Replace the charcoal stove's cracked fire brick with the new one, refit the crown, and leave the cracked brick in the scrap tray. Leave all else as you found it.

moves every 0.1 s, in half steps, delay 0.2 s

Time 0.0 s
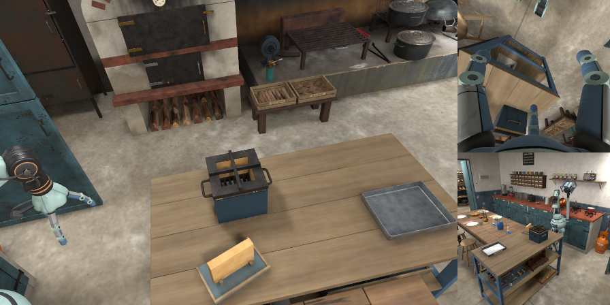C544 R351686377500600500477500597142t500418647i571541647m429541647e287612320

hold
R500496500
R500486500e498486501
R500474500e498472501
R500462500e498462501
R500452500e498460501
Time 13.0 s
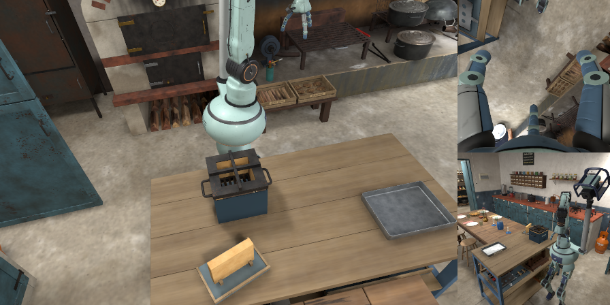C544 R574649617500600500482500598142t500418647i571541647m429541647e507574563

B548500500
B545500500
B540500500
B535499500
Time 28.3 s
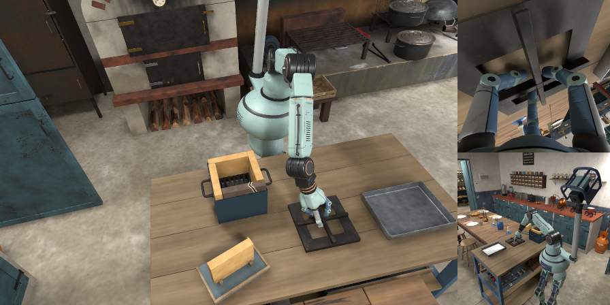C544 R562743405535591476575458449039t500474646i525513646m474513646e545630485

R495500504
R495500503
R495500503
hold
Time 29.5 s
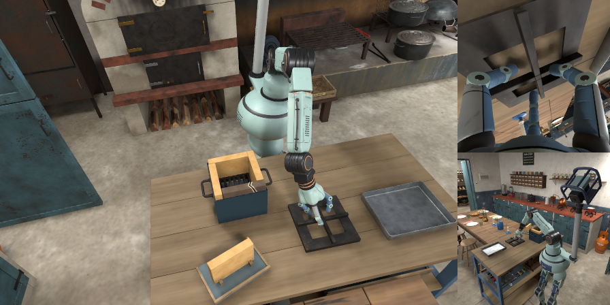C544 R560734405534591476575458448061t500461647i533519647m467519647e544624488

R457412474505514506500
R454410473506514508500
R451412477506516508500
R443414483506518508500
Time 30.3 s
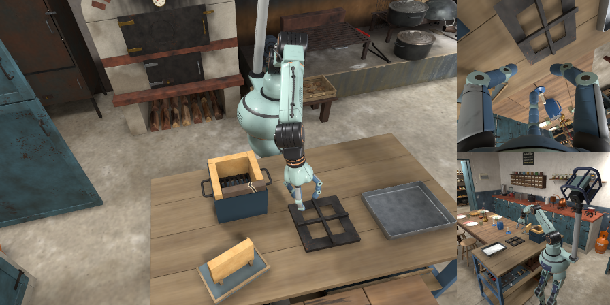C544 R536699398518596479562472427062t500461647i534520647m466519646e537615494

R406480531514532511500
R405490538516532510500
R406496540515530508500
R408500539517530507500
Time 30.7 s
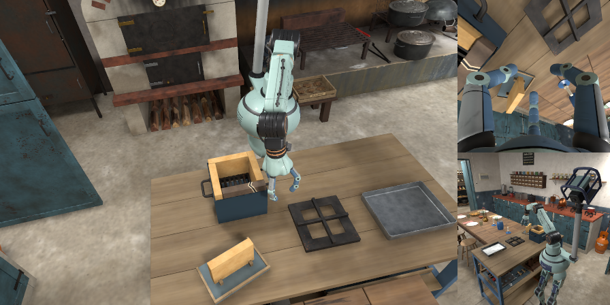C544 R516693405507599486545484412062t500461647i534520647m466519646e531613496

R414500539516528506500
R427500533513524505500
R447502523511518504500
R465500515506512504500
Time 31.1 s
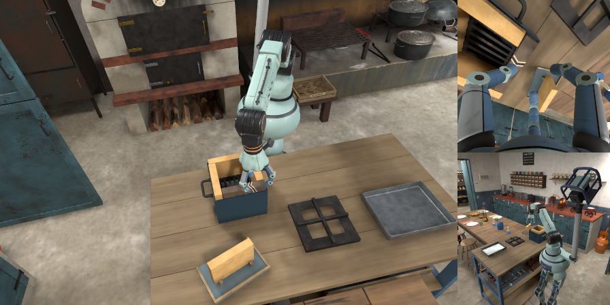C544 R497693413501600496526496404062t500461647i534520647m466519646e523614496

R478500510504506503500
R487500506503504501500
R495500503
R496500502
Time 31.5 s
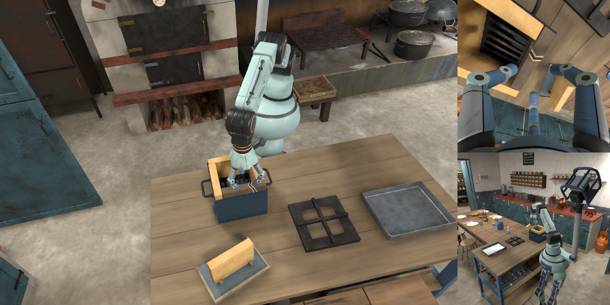C544 R492693416500600500520500402062t500461647i534520647m466519646e521615496

R498500501
hold
hold
R500510500
R501520502
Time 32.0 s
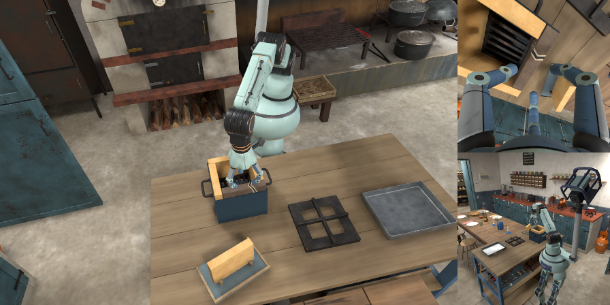C544 R491693416500600500520500402062t500461647i534520647m466519646e520615496

R503538501
R503550501
R500552500
R500544500
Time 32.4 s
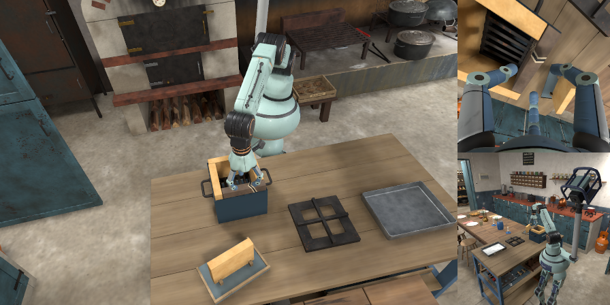C544 R491699416500600500520500402062t500461647i534520647m466519646e520617495

R501532502
R501522502
R500512500
hold
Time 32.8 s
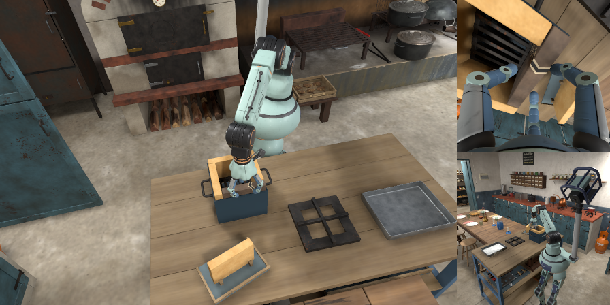C544 R491708416500600500520500402062t500461647i534520647m466519646e520619494

hold
R500500500
Rt500505500i496497500m504498500
hold
Rt500505500i496497500m504497500
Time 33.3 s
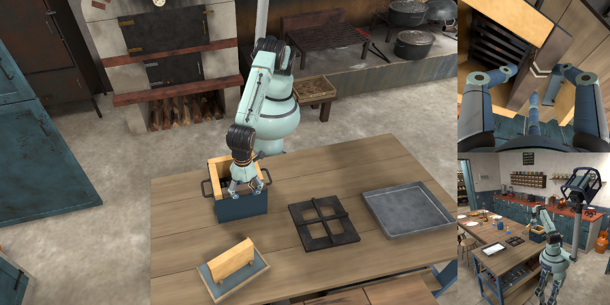C544 R491709416500600500520500402060t500462647i533519647m467519646e520619494

Rt500505500i496498500m504497500
Rt500504500i496498500m504498500
Rt500507498i492495498m508496498
Rt500514495i482489493m518490493
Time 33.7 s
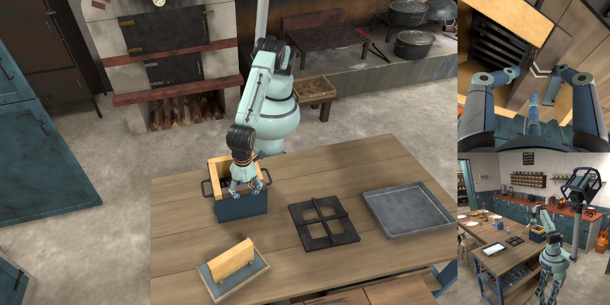C544 R491709416500600500520500402048t500469647i528516647m472516647e520619494

Rt500517494i478487490m521487490
Rt500496502i499499502m495501502
Rt500502500i503498502m497498502
Rt500514495i493490496m508490496
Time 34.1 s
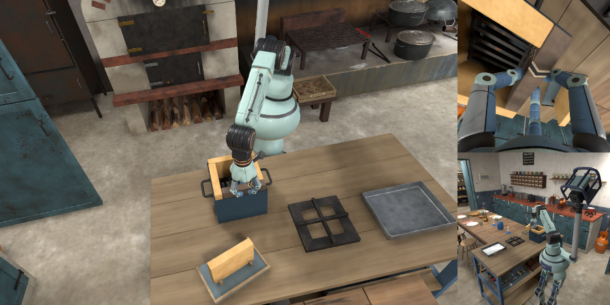C544 R491709416500600500520500402029t500473646i515513644m484513643e520619494

Rt500525488i479483485m525483484
Rt500526487i476481482m527482481
Rt500529486i478481483m522481484
Rt500529485i486481487m512481489
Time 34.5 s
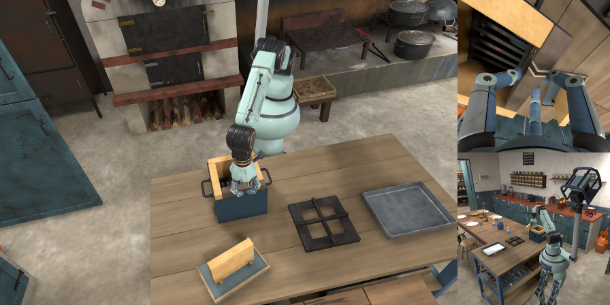C544 R491709416500600500520500402020t500474645i509512641m493512641e520619494

Rt500528486i488480488m509481490
Ri489479488m509480490
R498498501
R498488501i490479489m508479491
R500472500
R500444500500500500500i491478488m507479490
R501420502
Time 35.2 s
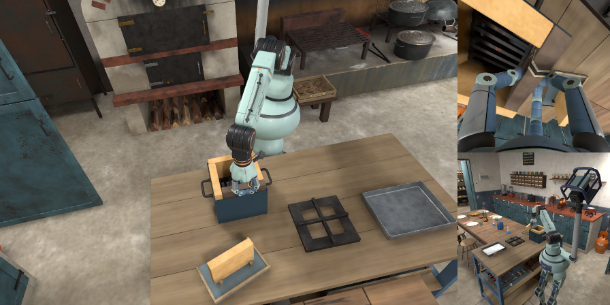C544 R491708416500600500519500402019t500473646i507511642m494511641e520619494

R501410502t500530484i493479489m505479490
R500402500i494479490
R500402500i495479491m504479491
R508410503
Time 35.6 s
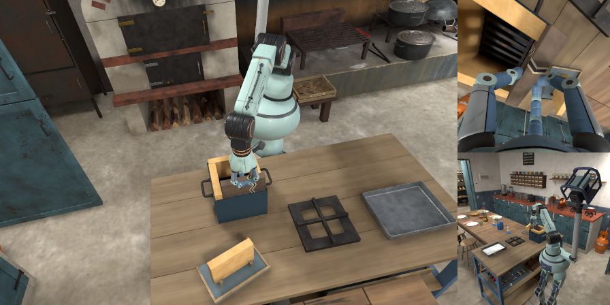C544 R492693416500600500519500402018t500472646i507510641m494510641e521614497

R537428513i496478491m503479492
R569446525
R593466533t500532483i498478491m501479492
R603478535
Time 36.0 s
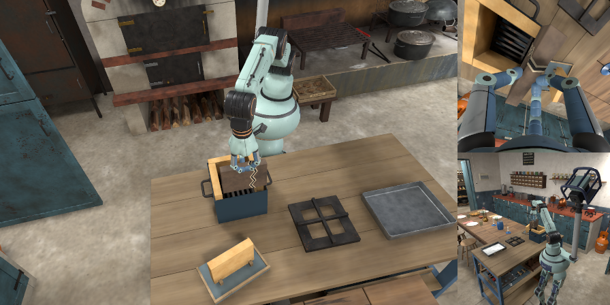C544 R496676418500600500519500402018t500471647i507509642m494509641e525607501

R605488534i499478492m500478493
R606492532
R607498524
R609504519
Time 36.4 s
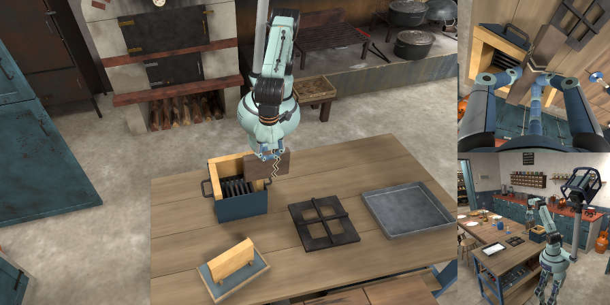C544 R518673425499600500519500402018t500471647i507509642m494509642e537597510

R608510513
R607516507
R606522500
R606528498
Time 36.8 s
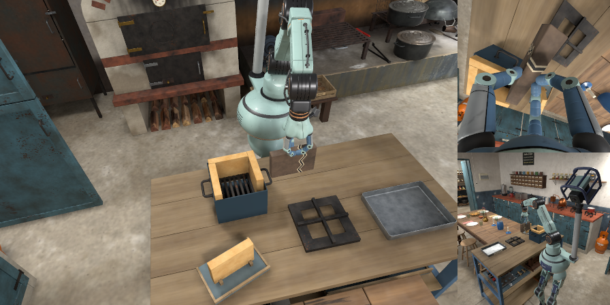C544 R542676429499600500519500402018t500471647i507509642m494509642e548594513

R605530497
R605528497
R605528497
R605528497
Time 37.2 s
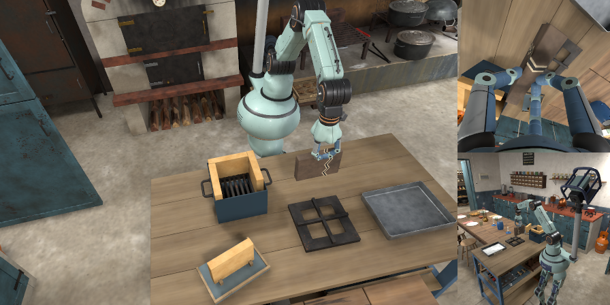C544 R565683428499600500519500402018t500471647i507509642m494509642e558598510

R605530497t500533482i500479493m499479493
R605530497
R605530497
R605528497
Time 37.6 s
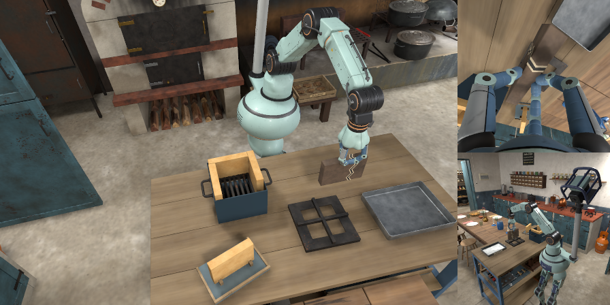C544 R588691427499600500519500402018t500471647i507509642m494509642e568605507

R605528497
R605530497
R605530497
R603528498
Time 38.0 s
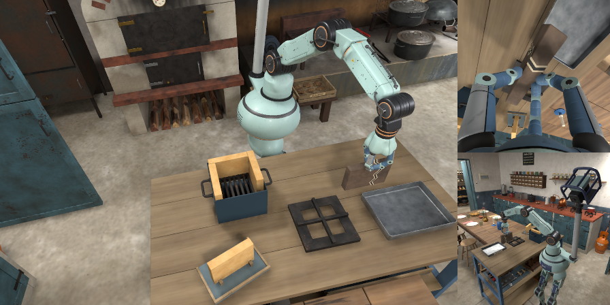C544 R611698426499600500519501402018t500471647i507509642m494509642e579616503

R598526496499502498500
R590524497
R568518499
R544510499
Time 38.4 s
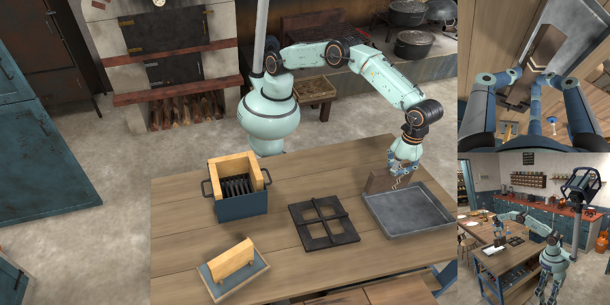C544 R633705425500600500519500402018t500471647i507509642m494509642e590633499

R524502500
R513498500
R509496500
R504496500
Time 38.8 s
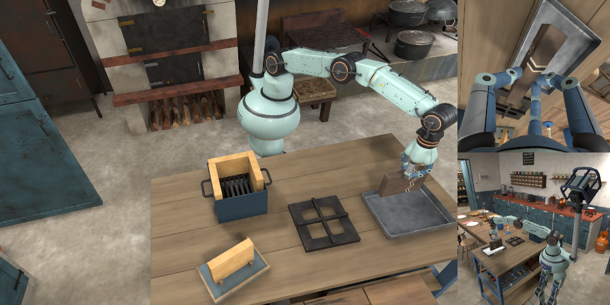C544 R642708425500600500518500402018t500471647i507509642m493509642e594642497

hold
hold
hold
hold
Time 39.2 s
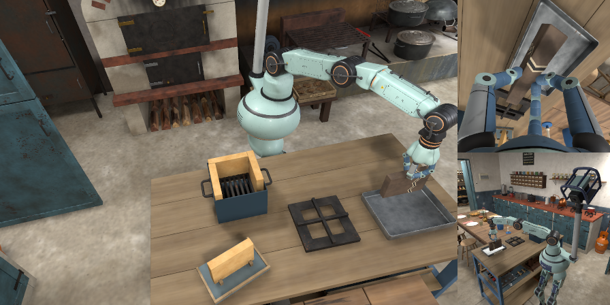C544 R643709425500600500519500402018t500471647i507509642m493509642e594644497

hold
R497494504
hold
hold
hold
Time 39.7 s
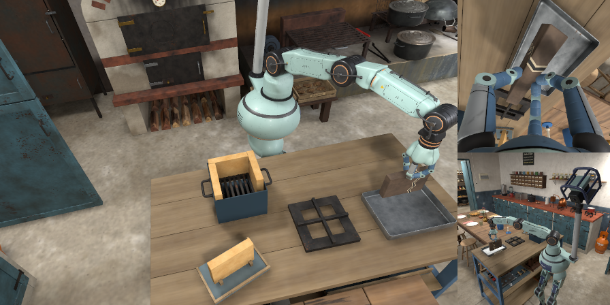C544 R642709425500600500519500402018t500471647i507509642m493509642e594643497

R499502503501500502500
R500514504499500503500
R500530504499500503500
R499538503
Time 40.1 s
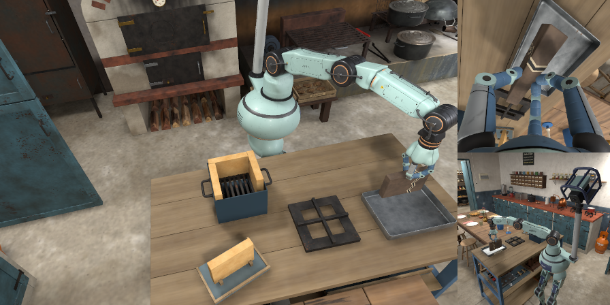C544 R643711425499600500519500402018t500471647i507509642m493509642e594643497

R498536501
R498526501
R498516501
R498508501
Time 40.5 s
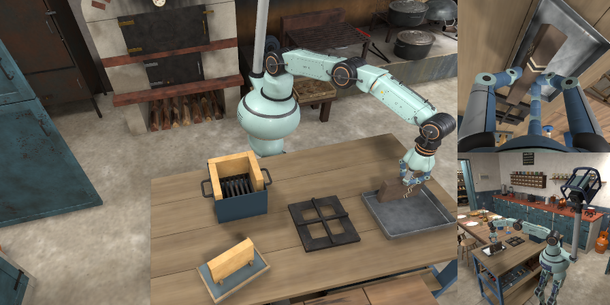C544 R642719425499600500519500402018t500471647i507509642m493509642e595646497

R498502501
hold
hold
R499502503t500518492i500490497m499489497
Rt500501500i499500500m500500501
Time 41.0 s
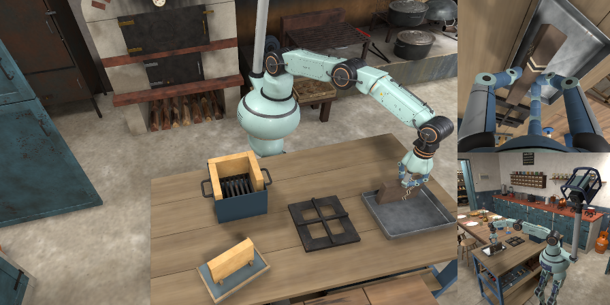C544 R642721425499600499519500402018t500471647i507509642m494509642e595646497

R499502503t500498500i502501500m498501500
Rt500496500i504502500m496502500
Rt500490500i517507502m483507502
Rt500491500i522508504m477509504
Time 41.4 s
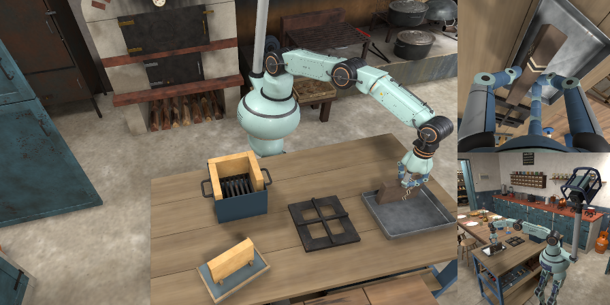C544 R642721426499600499519500402023t500468647i508511642m492511642e595646497

Rt500497500i524508504m476509504
Rt500504500i512503502m488503502
Ri503500501m497500501
Rm501498501
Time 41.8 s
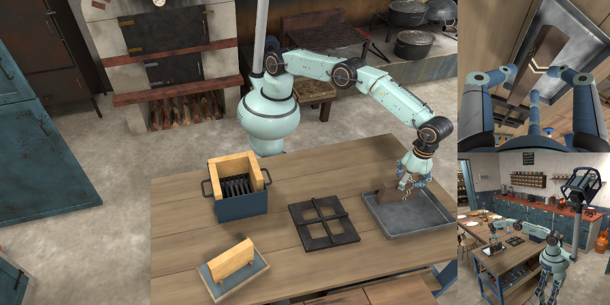C544 R642721426499600500519500402059t500462647i532519646m468519646e595646497

R502500499i498499500
Rm501499500
R502500499
hold
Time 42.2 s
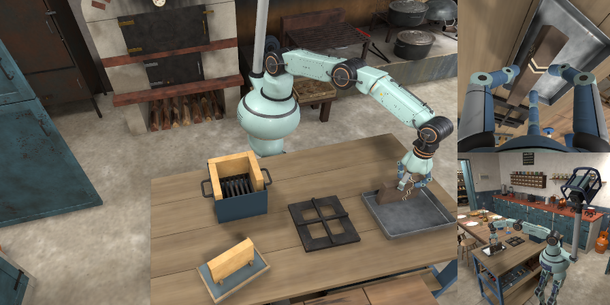C544 R643721426499600500519500402055t500465647i531518646m469518647e595646497

hold
R500490500t500494500i505503500m495503500
R497476499t500493500i506504500m494504500
R484456499498498501500i505503500
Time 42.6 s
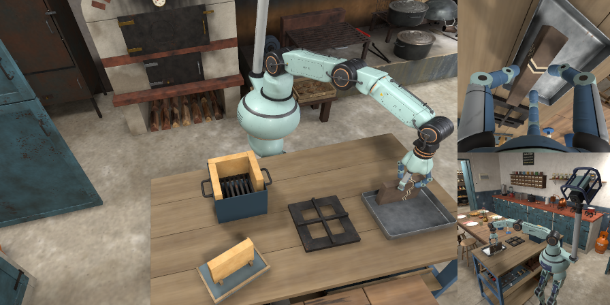C544 R643720426499600500519500402056t500464647i532518646m469518647e595646497

R465446497496496500500
R438450490496494500500
R415464479494492501500
R407482462491490500500
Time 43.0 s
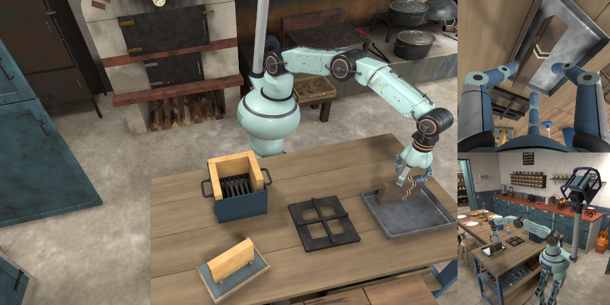C544 R635711425499600497521497402068t500458647i536521646m464521646e591634499

R410494450491488500500
R411498443492488502500
R412500440492488502500
R412500440491488500500
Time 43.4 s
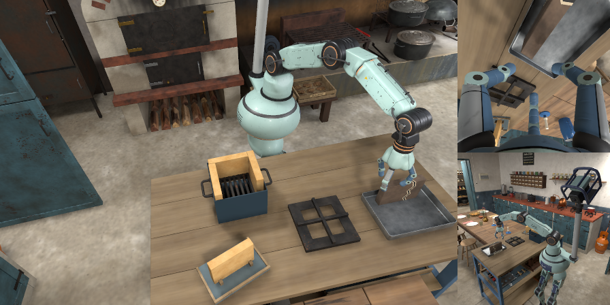C544 R615708414499600491529491405068t500458647i536521646m464521646e581626497

R410502441490488498500
R412502440488488499500
R412500440489488501500
R413498442491488500500
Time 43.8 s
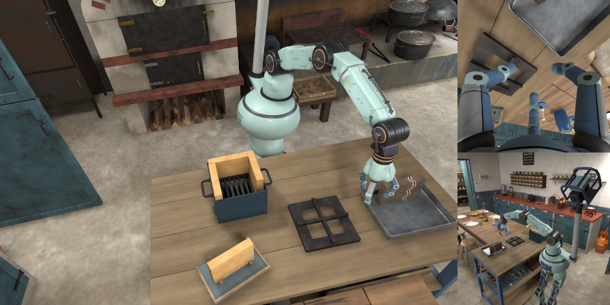C544 R596708401501599484538484409068t500458647i536521646m464521646e571627492

R411500443490488498500
R410502441490488498500
R413500442490488498500
R421500447491490500500
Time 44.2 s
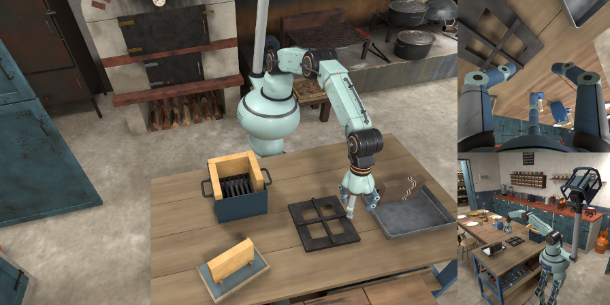C544 R577708388504597477546478414068t500458647i536521646m464521646e561632487

R432500455493492499500
R451502468495494498500
R471500481496496500500
R487500491
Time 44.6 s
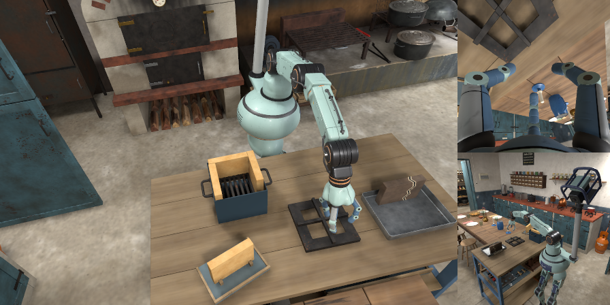C544 R563708379507596473551473418068t500458647i536521646m464521646e552641482

hold
hold
hold
B497500500
